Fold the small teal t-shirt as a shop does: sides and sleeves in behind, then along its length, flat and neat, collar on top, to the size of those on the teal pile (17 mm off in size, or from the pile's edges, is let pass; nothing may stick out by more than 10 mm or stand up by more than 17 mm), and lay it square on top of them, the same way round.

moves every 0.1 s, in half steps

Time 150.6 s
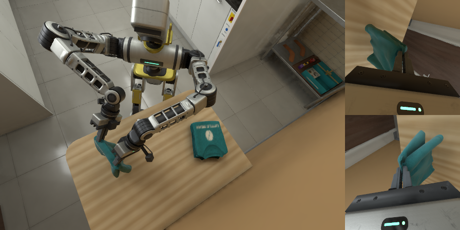C564 R451678297466572439557567548005e415616373 L471678274449574457443433452005e558639339

hold
hold
hold
hold
hold
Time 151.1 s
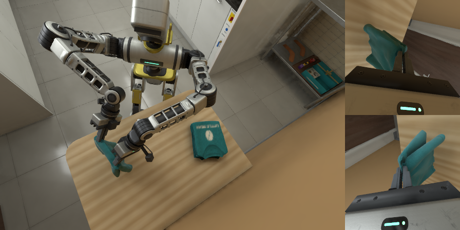C564 R451678297466572439557567548005e415616373 L471678274449574457443433452005e558639339

hold
hold
hold
hold
hold
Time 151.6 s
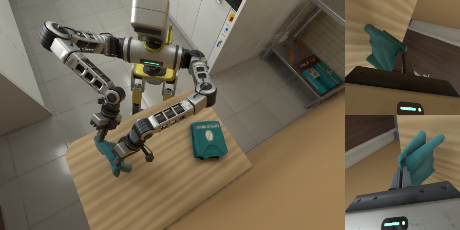C564 R451678297466572439557567548005e415616373 L471678274449574457443433452005e558639339

hold
R502518502 L502518500
R504536504 L502536502
R506540504502498500500e498518484 L506540504
R508534506e491526482 L508532508
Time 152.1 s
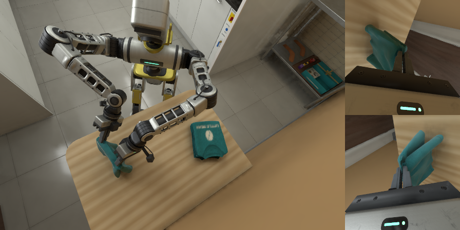C564 R452685298467573440556566549005e415619370 L472685275449574457443433452005e559641338

R510524510500500500500e496518484 L510524510500500502500
R512518512 L512520512
R518512515 L518512515
R523508521 L525508519
R529506525 L531504523
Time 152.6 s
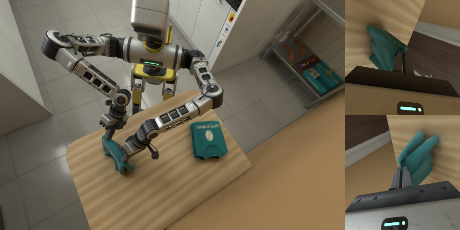C564 R457689303467572440557567549005e416621367 L477689279449574457444433452005e566641339

R533506529 L533504529
R537510531 L535510531
R537512533 L537514533e538484517
R539518533 L539518533e538486517
R537522533 L539522533e540496515
